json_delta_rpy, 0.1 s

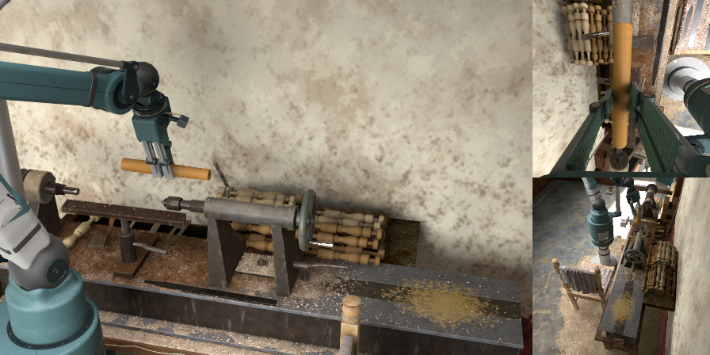R 363 320 362, 14 27 -95, -44 -84 -30, 35. Camera 246 -1465 1274, 19 86 -48, 97 -23 -1

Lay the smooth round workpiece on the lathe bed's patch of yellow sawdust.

{"arm": {"position": {"x": 18.6, "y": -13.7, "z": 0.4}, "rotation": {"roll": 0.3, "pitch": -0.3, "yaw": 0.0}, "grip": 0.00}}
